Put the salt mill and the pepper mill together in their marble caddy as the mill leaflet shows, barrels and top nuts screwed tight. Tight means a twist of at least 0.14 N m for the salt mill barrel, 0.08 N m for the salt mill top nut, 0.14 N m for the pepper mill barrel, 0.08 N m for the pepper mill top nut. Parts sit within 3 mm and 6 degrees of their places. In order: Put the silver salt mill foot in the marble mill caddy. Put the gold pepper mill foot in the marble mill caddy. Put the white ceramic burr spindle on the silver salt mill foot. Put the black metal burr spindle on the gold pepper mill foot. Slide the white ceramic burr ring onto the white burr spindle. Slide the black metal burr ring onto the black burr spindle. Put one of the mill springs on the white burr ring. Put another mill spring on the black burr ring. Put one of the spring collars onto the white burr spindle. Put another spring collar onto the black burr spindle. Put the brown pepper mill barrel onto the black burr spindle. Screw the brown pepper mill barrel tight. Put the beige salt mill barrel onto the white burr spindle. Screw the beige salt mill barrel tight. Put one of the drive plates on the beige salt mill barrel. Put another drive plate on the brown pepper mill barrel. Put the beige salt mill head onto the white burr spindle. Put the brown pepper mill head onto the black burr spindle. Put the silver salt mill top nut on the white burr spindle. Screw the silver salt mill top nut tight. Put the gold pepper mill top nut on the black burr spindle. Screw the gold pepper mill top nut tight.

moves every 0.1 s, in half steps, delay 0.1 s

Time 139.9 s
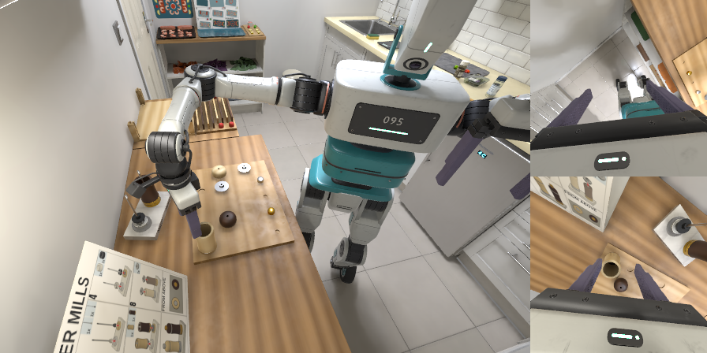C546 R456647343500600500441500581077e456580419 L610589333500600500402500521128e681536353

R534512500
R518506499
hold
hold
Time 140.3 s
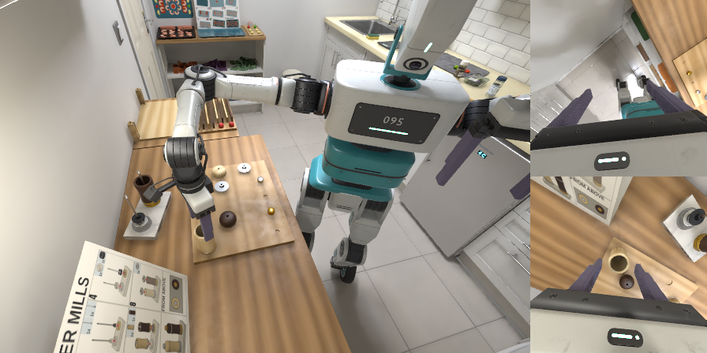C546 R462649343500600500441500581077e456581418 L610589333500600500402500521128e681536353

hold
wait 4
R500510500
R501524502
R501538502
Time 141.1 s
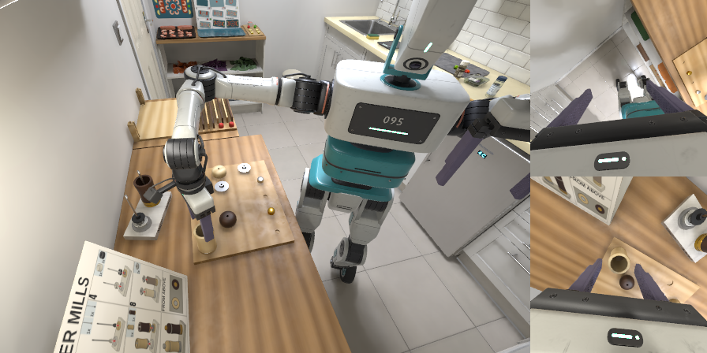C546 R462651343500600500441500581077e456581418 L610589333500600500402500521128e681536353

R501544502
R501540502
R500528500
R500514500
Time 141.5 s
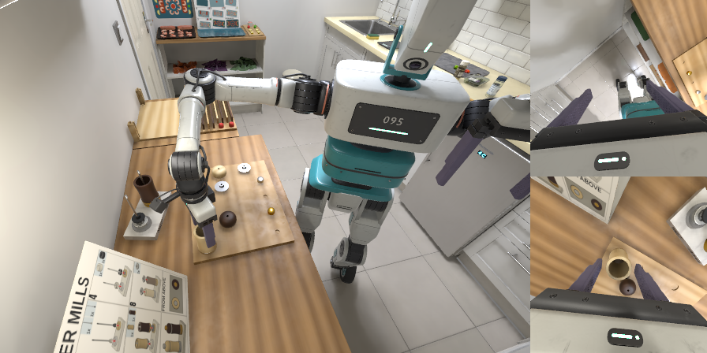C546 R462660344500600500441500581077e456583418 L610589333500600500402500521128e681536353

R500504500
hold
R500500500500500500467
hold
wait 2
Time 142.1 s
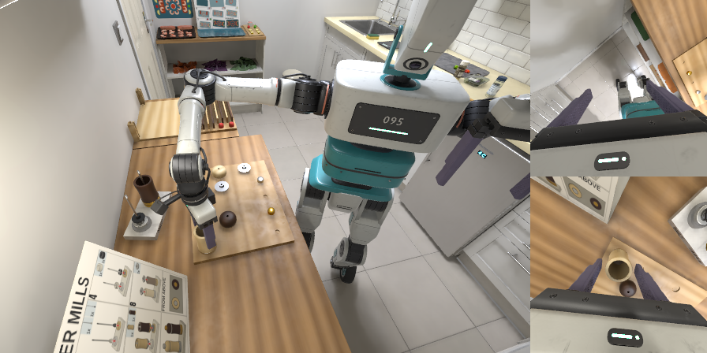C546 R462660344500600500441500581077e456583418 L610589333500600500402500521128e681536353

hold
hold
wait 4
R499500498
hold
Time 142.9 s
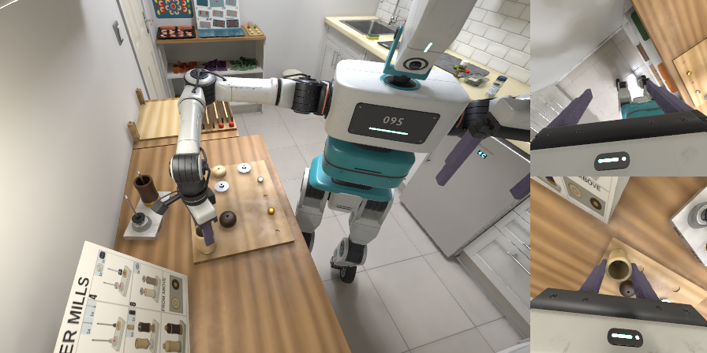C546 R462660344500600500441500581055e456583418 L610589333500600500402500521128e681536353

hold
hold
R496488500500492500500
R486474503500480500500
R469460510500452500500
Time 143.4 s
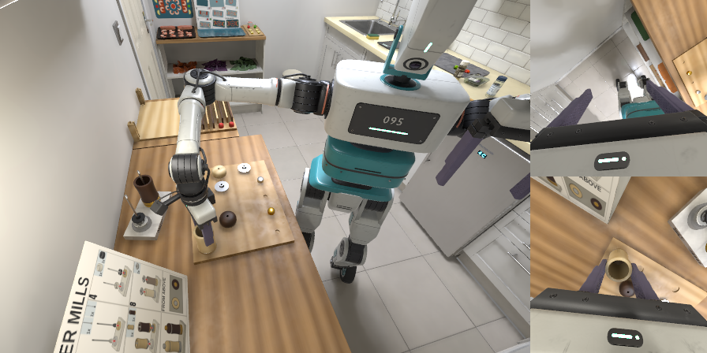C546 R461659344500600500437500578055e456583418 L610589333500600500402500521128e681536353

R453454514500426500500
R441452516500410500500e500492516
R437450518500404500500
R437448518500400500500
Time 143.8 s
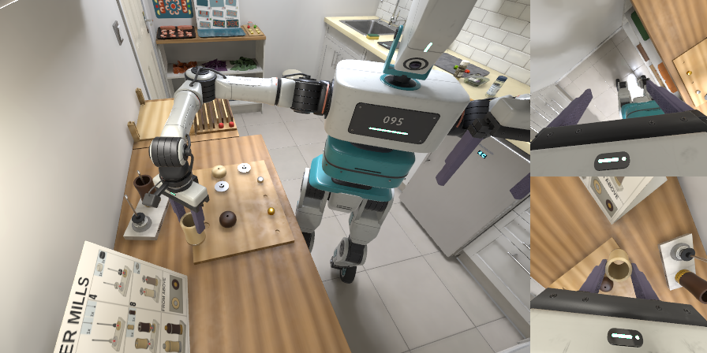C546 R450649347500600499405501532055e456582422 L610589333500600500402500521128e681536353

R435448519501398502500
R435448519501400502500
R435446519501400502500
R434446518501398502500
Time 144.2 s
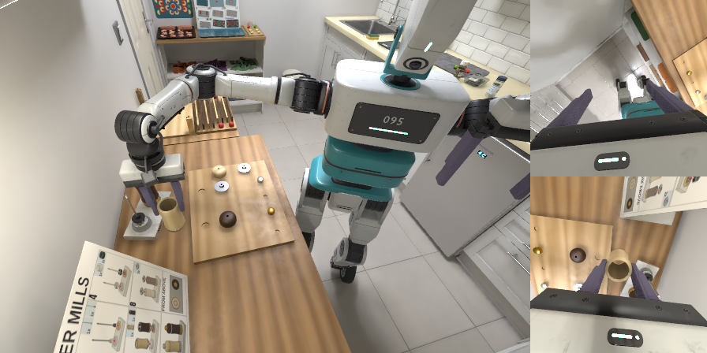C546 R437637351501600499409500458055e456581423 L610589333500600500402500521128e681536353

R436448517501398502500e504480486
R436448517501400502500e506474481
R435448519501400502500e507472476
R437448518501400502500
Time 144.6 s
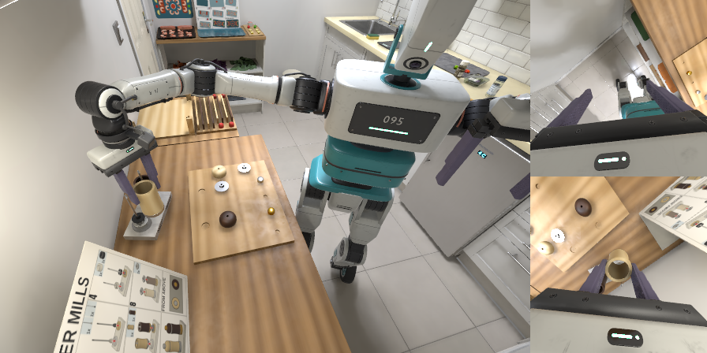C546 R422625355501600500463500407055e457576419 L610589333500600500402500521128e681536353

R438450516501402502500
R441458516501408502500
R447470515501414502500
R465496510500438504500
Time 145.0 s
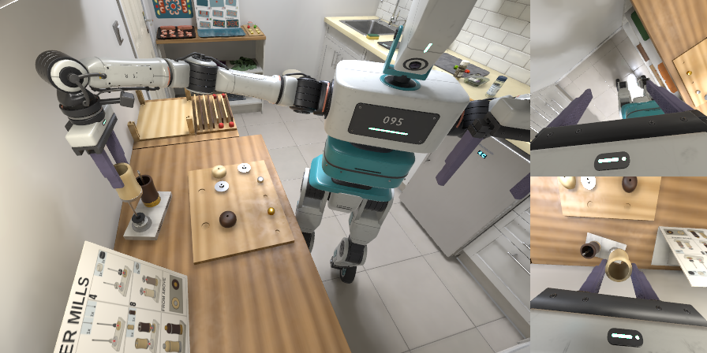C546 R409616359502600500533499405055e460570409 L610589333500600500402500521128e681536353

R481520503500466504500
R492522502501484502500
hold
hold
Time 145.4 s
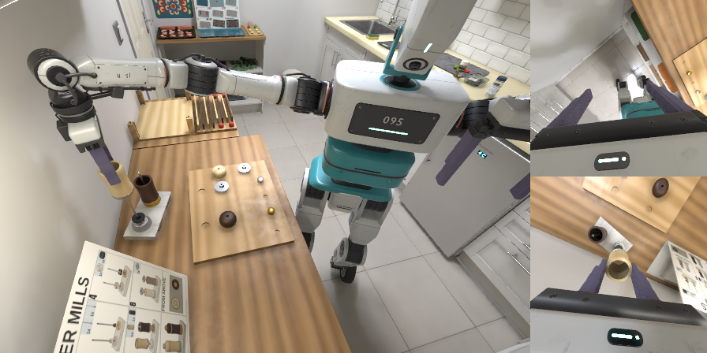C546 R406618360500600500554500416055e459571409 L610589333500600500402500521128e681536353

hold
hold
hold
hold
R500506500
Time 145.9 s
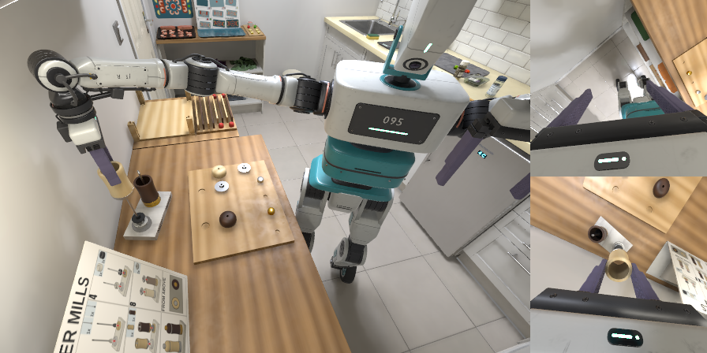C546 R406618360500600500554500416055e459572409 L610589333500600500402500521128e681536353

R500520500
R500558500
R498594501
R498610501
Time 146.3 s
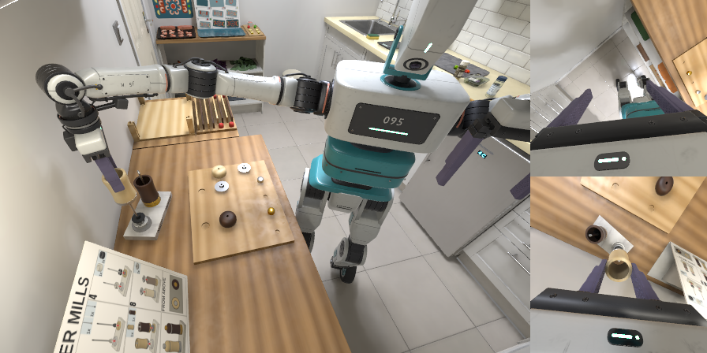C546 R406630360500600501554501416055e457577413 L610589333500600500402500521128e681536353

R500606500
R500580500
R500552500
R500538500
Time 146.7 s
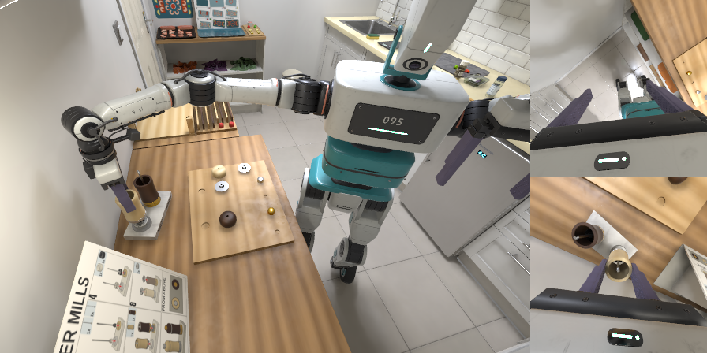C546 R406647360500600500554500416055e456583415 L610589333500600500402500521128e681536353

R500534500
R500524500
R500516500
R502512499
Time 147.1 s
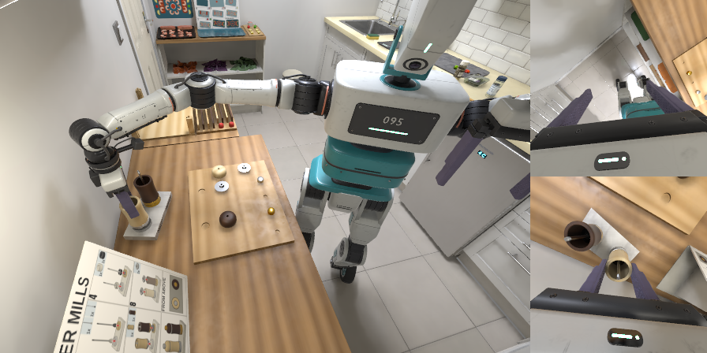C546 R406654360500600500554500416055e456585416 L610589333500600500402500521128e681536353

R500512500
R499514498
hold
hold
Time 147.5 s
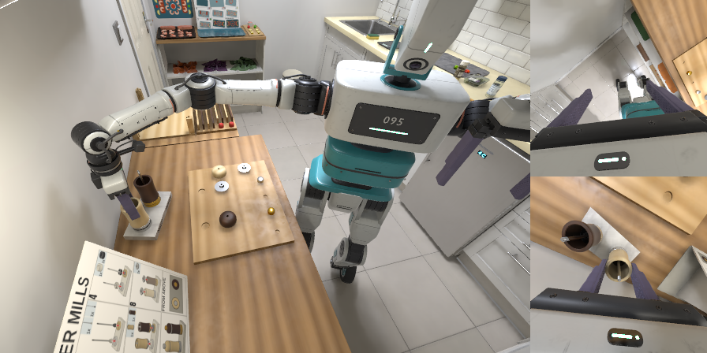C546 R406655360500600500554500416055e456585416 L610589333500600500402500521128e681536353

hold
hold
hold
R499506498499550498500e502496499
R499508498499598498500
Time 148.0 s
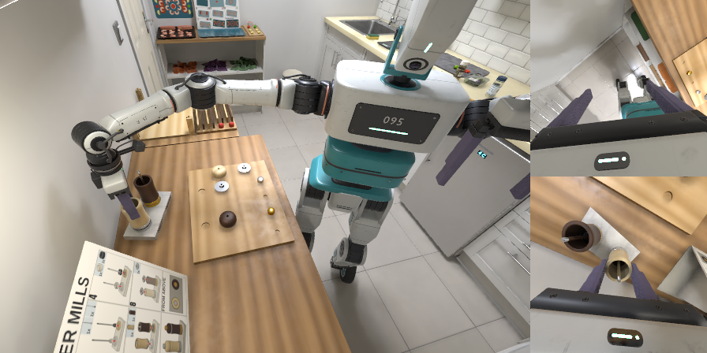C546 R406655360500600500554500416055e456585416 L610589333500600500402500521128e681536353

R499508498500616500500
R499508498500618500500
R499508498499620498500
R499508498499620498500e502498499
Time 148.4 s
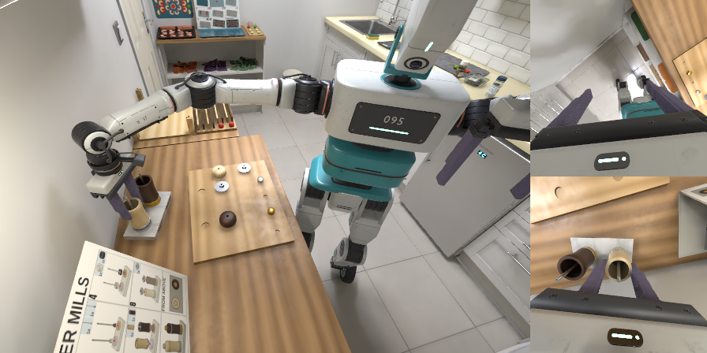C546 R406655360499600500478500403055e456585416 L610589333500600500402500521128e681536353

R499508498500618500500e502494499
R499508498500618500500e502494499
R499508498500620500500
R499508498498620501500
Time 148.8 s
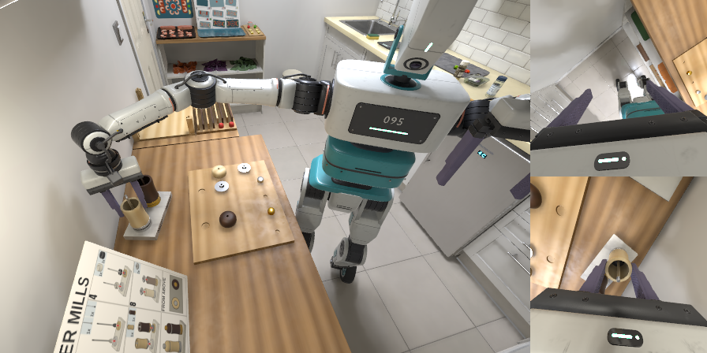C546 R406655360500600500410500456055e456584415 L610589333500600500402500521128e681536353

R499508498498618501500
R499508498498610501500
R499504498500570500500
R501500497500526500522
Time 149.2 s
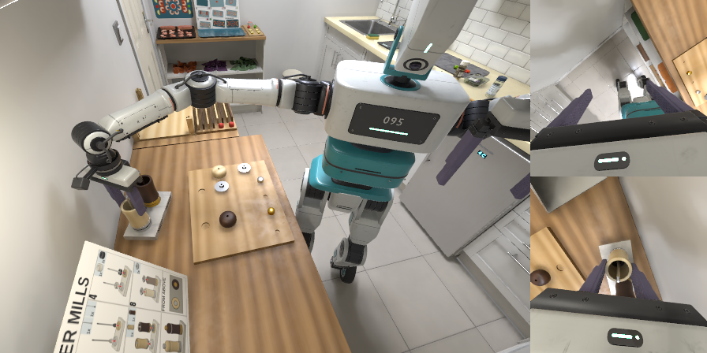C546 R406655361500600500411500546055e456584415 L610589333500600500402500521128e681536353

hold
hold
R500498500
hold
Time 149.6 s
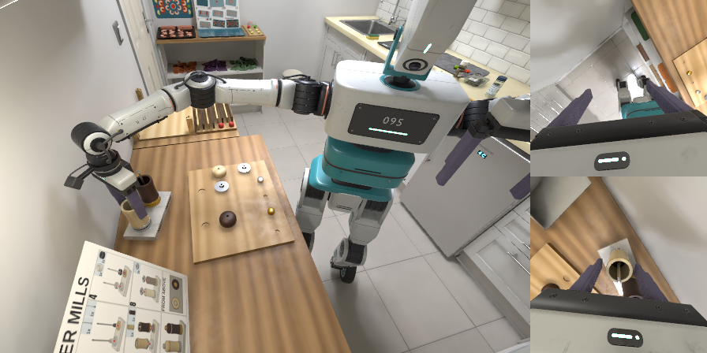C546 R406655360500600501413500550077e456584416 L610589333500600500402500521128e681536353

hold
hold
R500502500499458498500
R500502500499416498500
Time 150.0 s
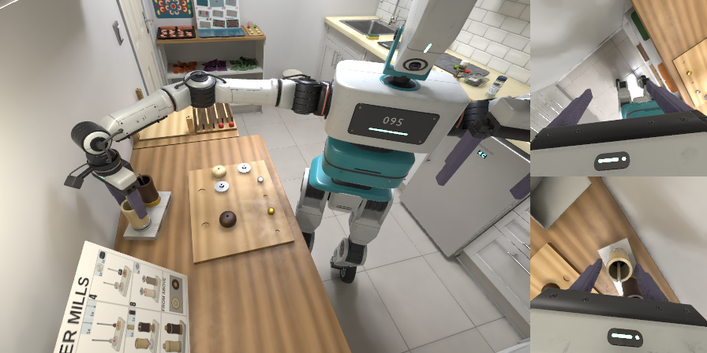C546 R406655360500600500412500547077e456584416 L610589333500600500402500521128e681536353

R500502500500400500500
R500500500500398500500
R500500500500398500500
R499500498500398500500e503494501
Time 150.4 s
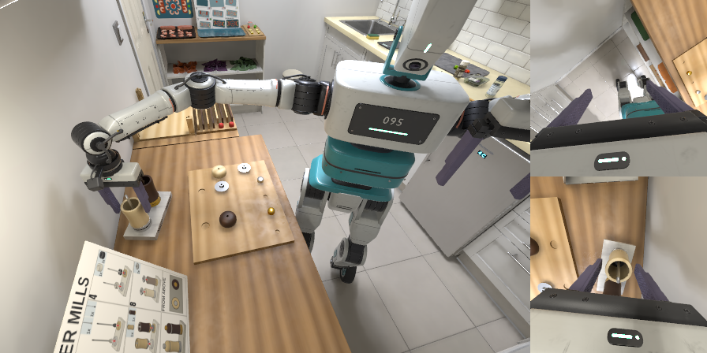C546 R406655360500600500401500483077e456585416 L610589333500600500402500521128e681536353

R500500500500398500500
R500498500500398500500
R500500500500400500500
R500500500500400500500
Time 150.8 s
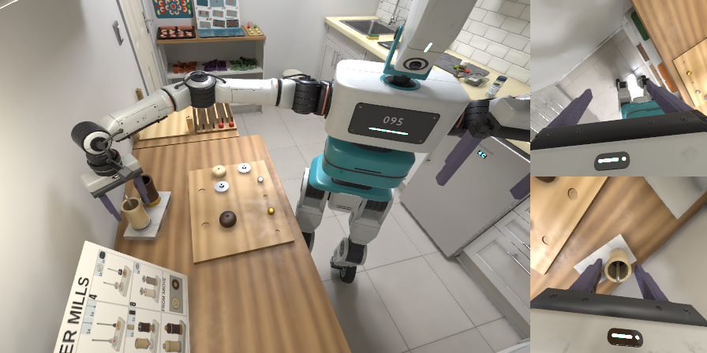C546 R406655360500600500441500419077e456584416 L610589333500600500402500521128e681536353

R500502500500398500500
R500502500500398500500
R500500500500398500500
R500500500502406499467
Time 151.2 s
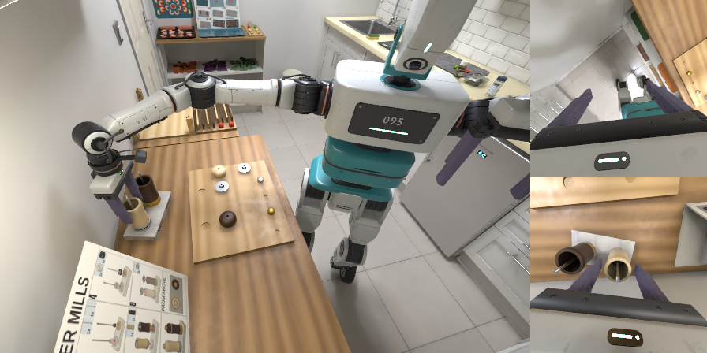C546 R406655360500600500523500403077e456585416 L610589333500600500402500521128e681536353

R500500500502442499500
R500500500500480500500
hold
hold
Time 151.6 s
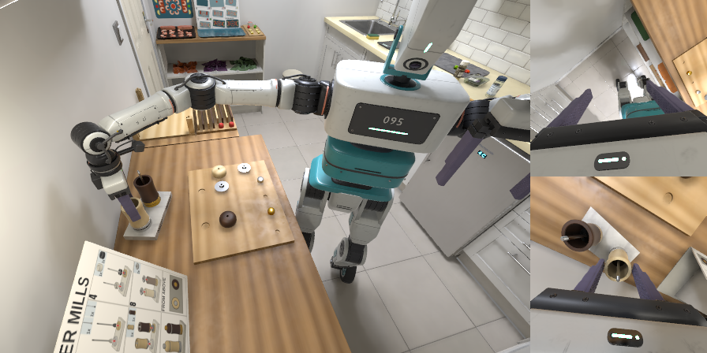C546 R406656360500600500556500417056e456585416 L610589333500600500402500521128e681536353

R502500499500500500500
R500500500500508500500e500490496
R499504498500550500500
R497506499500594500500
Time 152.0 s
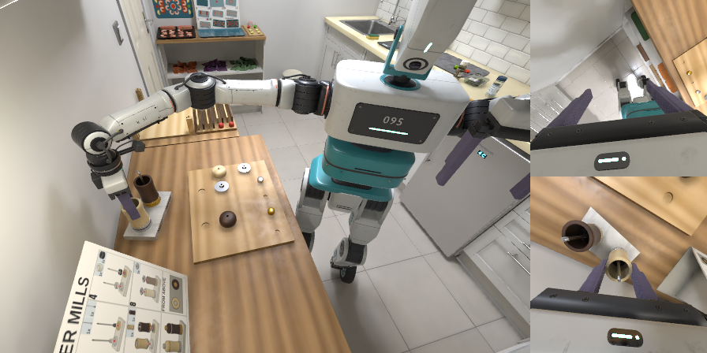C546 R406656360500600500554500416055e456585416 L610589333500600500402500521128e681536353

R499508498500614500500
R499508498500618500500
R499508498500618500500
R499508498500618500500
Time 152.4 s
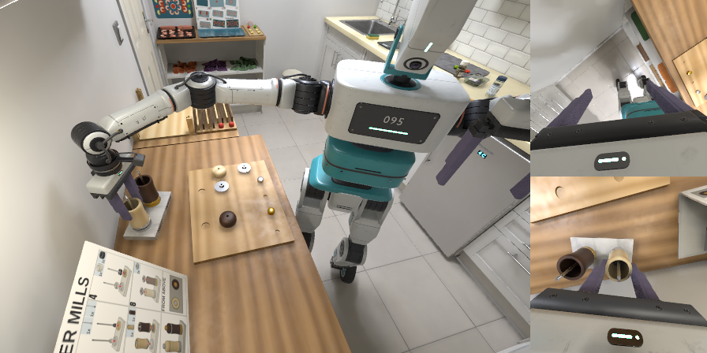C546 R406656360500600500468500405055e456585415 L610589333500600500402500521128e681536353

R499508498500618500500
R499508498498618501500
R499508498498620501500e500496504
R499506498497612499500
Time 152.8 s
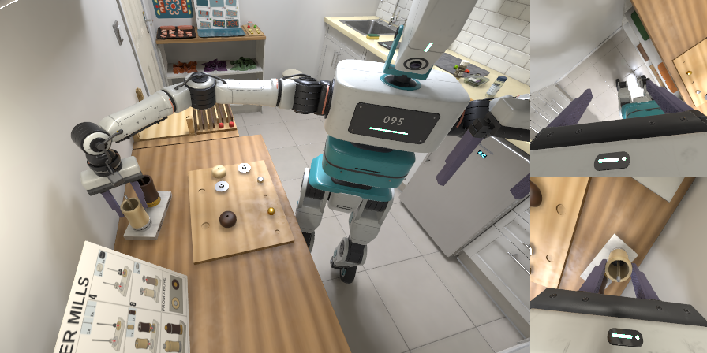C546 R406656361500600500406500465055e456584416 L610589333500600500402500521128e681536353

R501504497500568500500
R501500497500524500522
R501498497
hold
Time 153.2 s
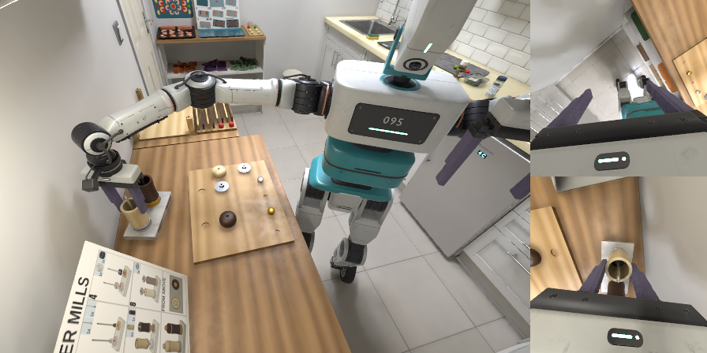C546 R406656360500600501400500506055e456584415 L610589333500600500402500521128e681536353

hold
hold
hold
hold
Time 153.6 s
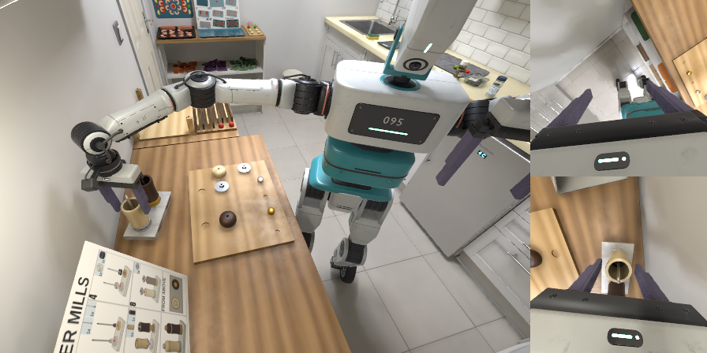C546 R406655360500600500400500506077e456584416 L610589333500600500402500521128e681536353

R500500500500460500500
R500502500500418500500
R500502500500402500500
R500500500500402500500
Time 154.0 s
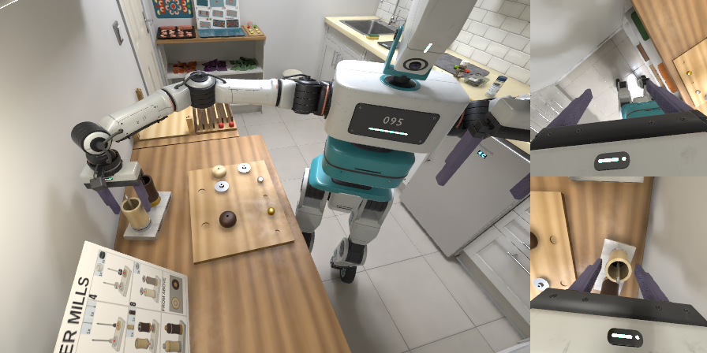C546 R406656360500600500403500476077e456584416 L610589333500600500402500521128e681536353

R500500500499402498500
R500500500500402500500
R500500500500402500500e500492496
R500500500500402500500
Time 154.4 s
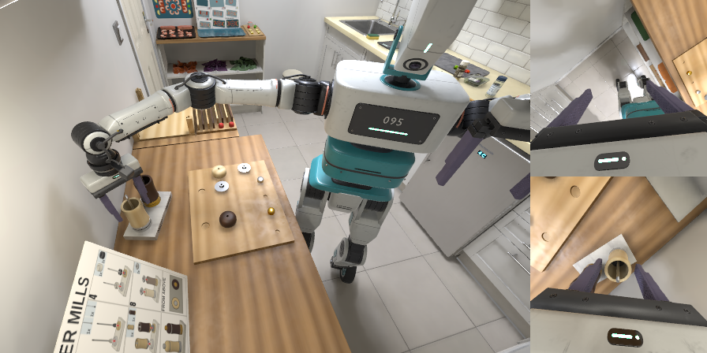C546 R406656360500600500453500412077e456584416 L610589333500600500402500521128e681536353

R500498500500402500500
R501502502500402500500
R500500500500402500500
R500500500500410500467
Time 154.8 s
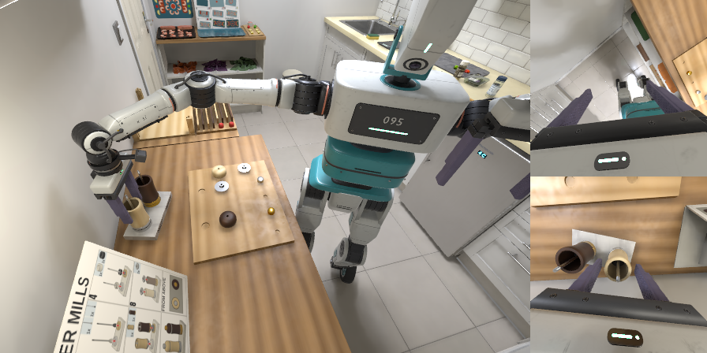C546 R406656360500600500525500403077e456585416 L610589333500600500402500521128e681536353

R500500500500444500500
hold
hold
R500500500500500500500
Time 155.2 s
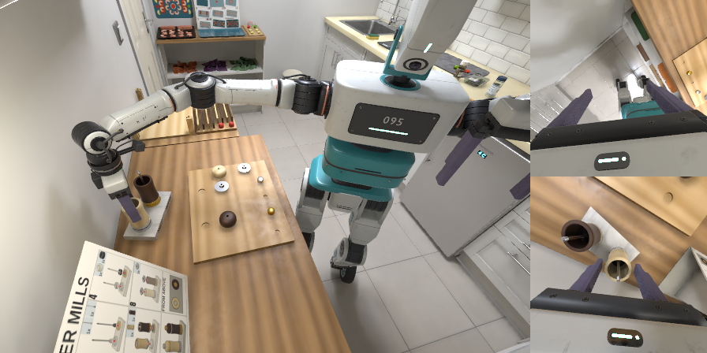C546 R406656360500600500556500417065e456585416 L610589333500600500402500521128e681536353

hold
R499500498500508500500
R499504498500550500500
R499508498500594500500
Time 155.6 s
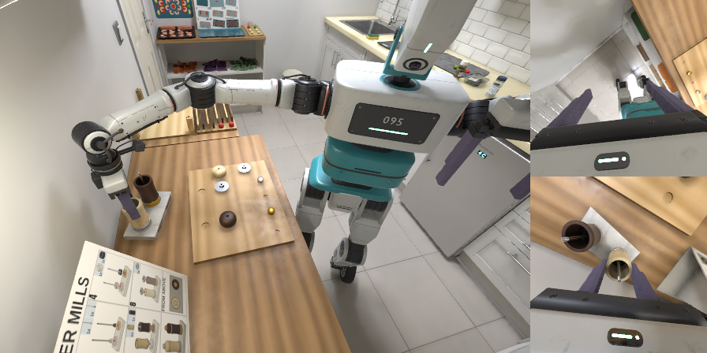C546 R406656360500600500550500413056e456585416 L610589333500600500402500521128e681536353

R499508498500614500500
R499508498500618500500
R499508498500618500500e499498498
R499508498500618500500e501492497
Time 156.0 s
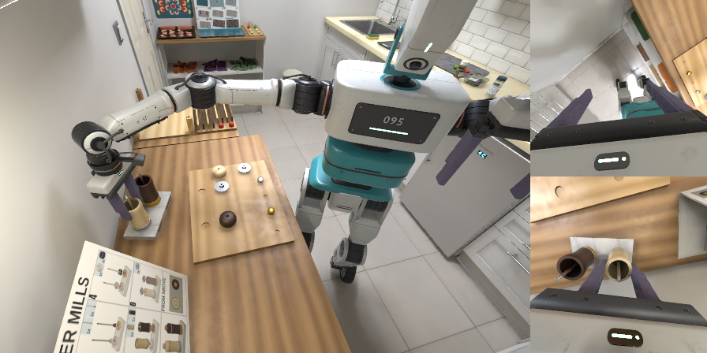C546 R406656360500600500479500402056e456585416 L610589333500600500402500521128e681536353

R499508498500618500500
R499508498500618500500
R499508498500620500500
R499508498498612501500
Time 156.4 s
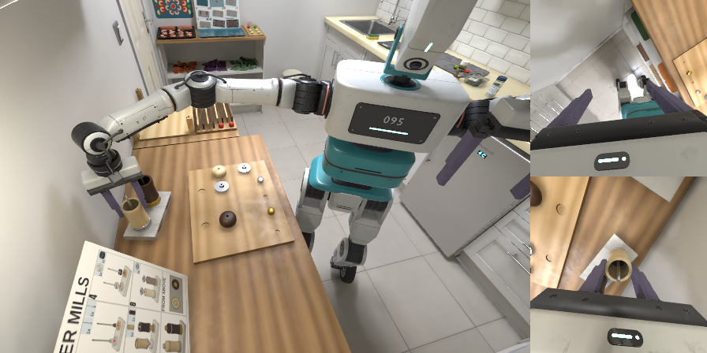C546 R406656360500600501407500464056e456584415 L610589333500600500402500521128e681536353

R499504498497570499500
R501500497497526499522
hold
hold
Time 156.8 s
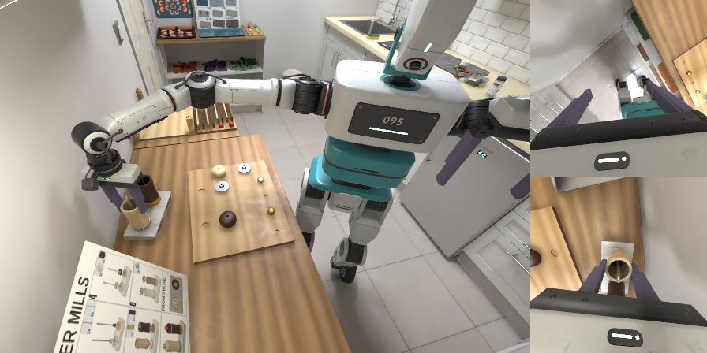C546 R406656361500600500400500507056e456584416 L610589333500600500402500521128e681536353

R501498497
hold
R500500500
hold
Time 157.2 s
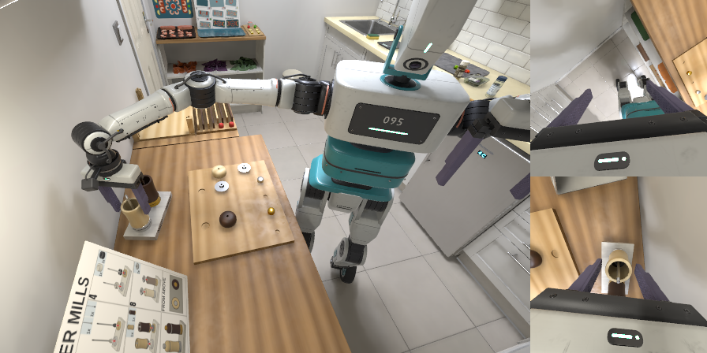C546 R406655360500600500400500506078e456584416 L610589333500600500402500521128e681536353

hold
hold
R500500500500450500500
R500502500500400500500
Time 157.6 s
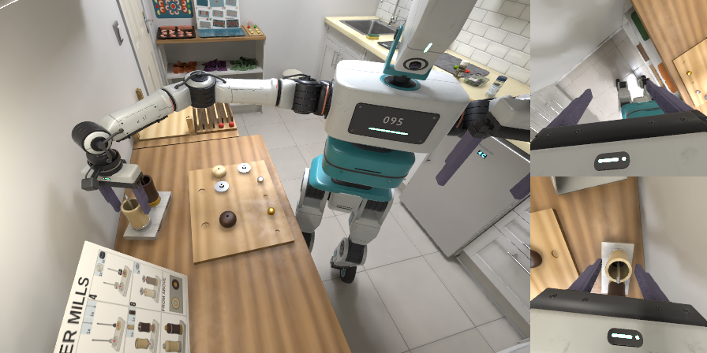C546 R406655360500600500400500502078e456584416 L610589333500600500402500521128e681536353

R500502500500384500500
R500500500500384500500
R500500500500382500500e501494497
R500500500500382500500
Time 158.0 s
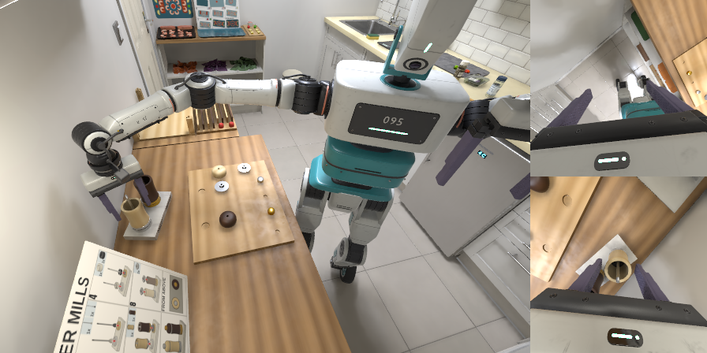C546 R406656360500600500443500418078e456584416 L610589333500600500402500521128e681536353

R500500500500382500500
R499500503501382502500
R500500500500382500500
R500500500502390499467
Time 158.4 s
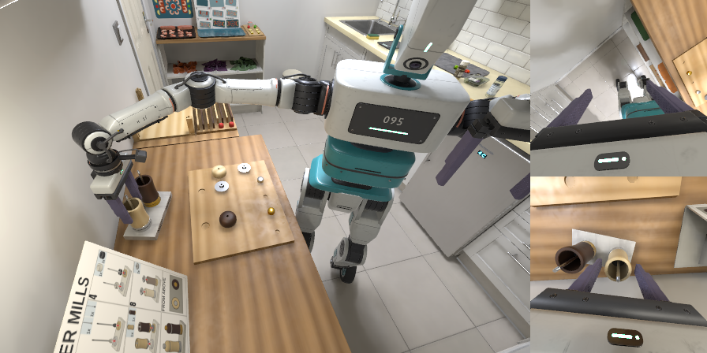C546 R406656360500600500517500402078e456585416 L610589333500600500402500521128e681536353

R499500498500432500500
R500500500500476500500
hold
hold
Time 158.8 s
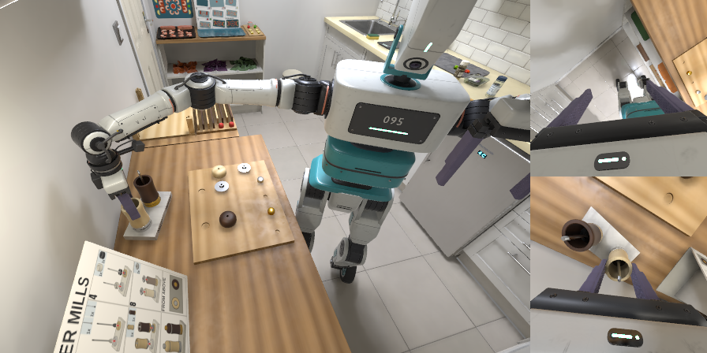C546 R406656360500600500556500417055e456585416 L610589333500600500402500521128e681536353

hold
R500502500500508500500
R499504498500550500500
R499508498500594500500
R499508498500614500500e501494497
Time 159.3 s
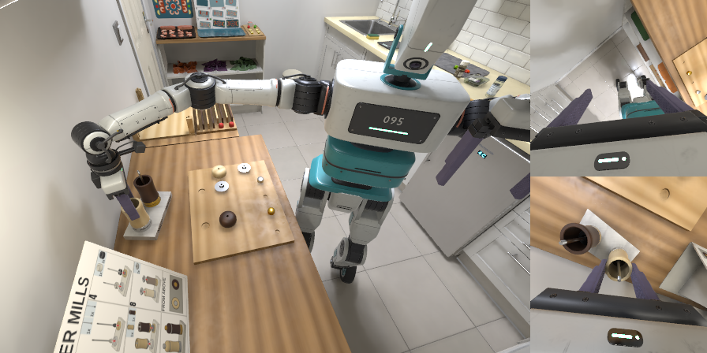C546 R406656360500600500542500409055e456585416 L610589333500600500402500521128e681536353

R499508498500618500500
R499508498500620500500
R499508498500620500500
R499508498500618500500
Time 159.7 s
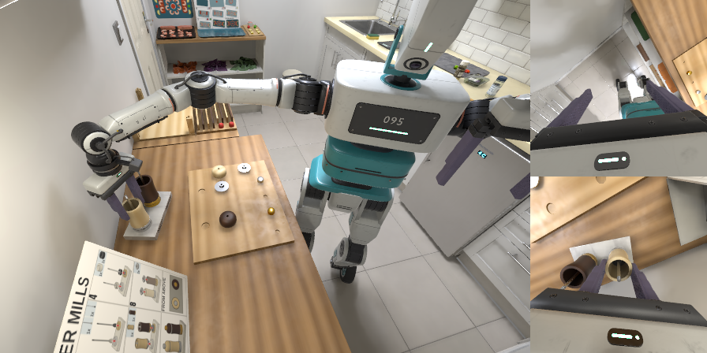C546 R405656360500600500458500409055e456584415 L610589333500600500402500521128e681536353

R499508498500618500500
R499508498498620501500
R499508498498612501500
R501506497497570499500
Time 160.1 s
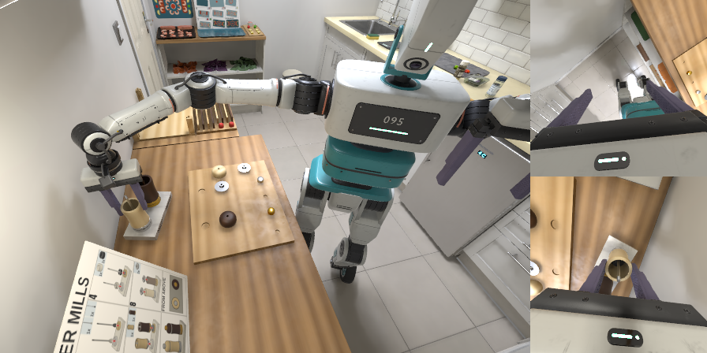C546 R406656361500600501401500486055e456585416 L610589333500600500402500521128e681536353

R500502496499524498522
R500500496499504498500
hold
R501500497
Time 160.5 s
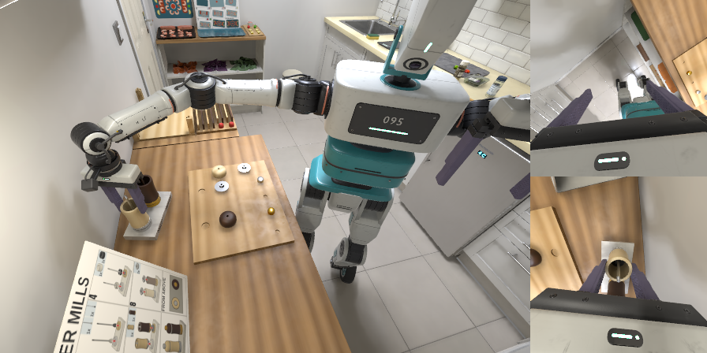C546 R406656361500600501400500506055e456585415 L610589333500600500402500521128e681536353

hold
hold
hold
hold
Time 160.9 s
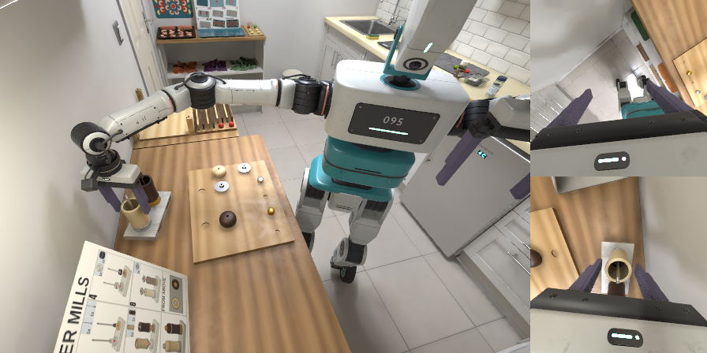C546 R406656360501600500400501506077e456585415 L610589333500600500402500521128e681536353

R500500500500452500500e502496504
R500500500500402500500
R500502500500384500500
R500502500500384500500
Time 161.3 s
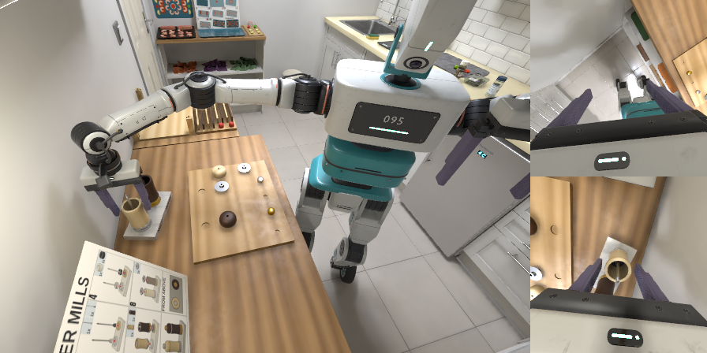C546 R406656360500600500408500460077e456584416 L610589333500600500402500521128e681536353

R500500500500384500500
R500500500500382500500e502494499
R500500500500382500500
R502498499500384500500
